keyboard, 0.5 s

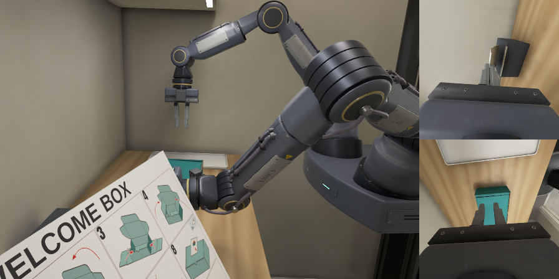R -89 229 1054, 0 99 -14, 100 0 -3, 20. L -165 296 598, -99 13 0, 13 99 0, 0. Base. Camera 1222, 1 26 97, 100 -4 0

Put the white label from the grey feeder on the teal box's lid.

L> d28 r44 w97 k1 e7 l15
